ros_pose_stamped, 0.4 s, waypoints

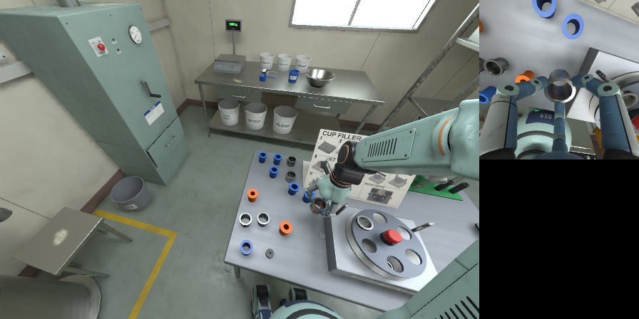R 338 -58 162, 1 1 -100, -41 -91 -1, 44, tips 0 -28 146, 26 16 146, -27 16 146. Base. Camera 51 216 706, 66 5 -75, 7 -100 0
pose: {position: {x: 0.3384, y: -0.0577, z: 0.1622}, orientation: {x: -0.977, y: 0.211, z: -0.002, w: 0.005}}
gripper: {position: 0.0442}
thumb: {thumb_x: 0.0000, thumb_y: -0.0285, thumb_z: 0.1460}
index: {index_x: 0.0261, index_y: 0.0156, index_z: 0.1463}
middle: {middle_x: -0.0270, middle_y: 0.0162, middle_z: 0.1465}
base: {forward: 0.0000, left: 0.0000, turn_left: 0.000}

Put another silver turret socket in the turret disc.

pose: {position: {x: 0.2789, y: -0.2033, z: 0.2149}, orientation: {x: -0.979, y: 0.202, z: -0.002, w: 0.000}}
gripper: {position: 0.0300}
thumb: {thumb_x: 0.0000, thumb_y: -0.0035, thumb_z: 0.1350}
index: {index_x: -0.0050, index_y: -0.0022, index_z: 0.1280}
middle: {middle_x: 0.0045, middle_y: -0.0021, middle_z: 0.1279}
base: {forward: -0.0001, left: -0.0001, turn_left: 0.000}
